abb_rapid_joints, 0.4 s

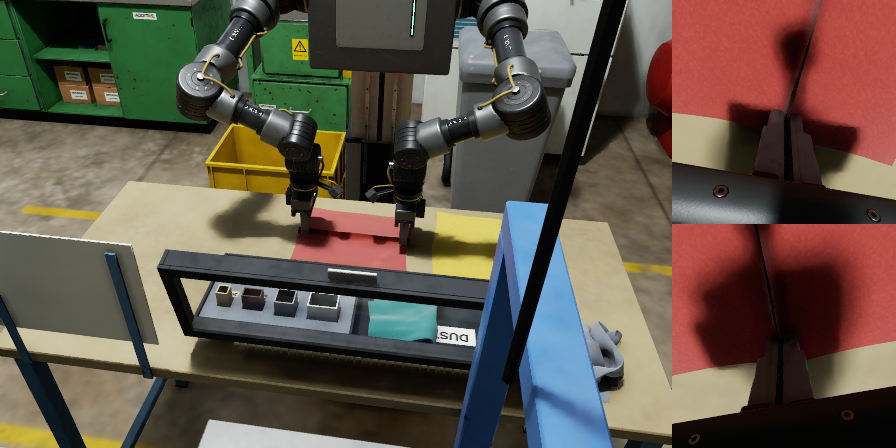R joints 70 21 -111 108 -68 -27 86, 378 -152 14, 0 0 -100, 100 -1 0, 2. L joints 73 11 -115 102 -65 -23 89, 388 96 14, 0 0 -100, -100 2 0, 3. Torso joints 894. Base. Camera 1513 84 884, -80 -11 -60, -14 99 0
T_ROB_R: MoveAbsJ [69.6,21.2,-111.1,107.9,-68.2,-26.8,85.6], vmax, fine, tool0;
T_ROB_R: g_MoveTo 2.1;
T_ROB_L: MoveAbsJ [72.6,11.5,-115.0,102.3,-65.3,-22.6,88.7], vmax, fine, tool0;
T_ROB_L: g_MoveTo 3.0;
Set_torso [894.3];
Set_base [0.0,0.0,0.0];

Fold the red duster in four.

T_ROB_R: MoveAbsJ [71.6,21.5,-110.6,112.5,-70.7,-29.0,90.6], vmax, fine, tool0;
T_ROB_R: g_MoveTo 0.0;
T_ROB_L: MoveAbsJ [74.7,11.5,-114.3,106.5,-68.0,-24.4,93.1], vmax, fine, tool0;
T_ROB_L: g_MoveTo 5.7;
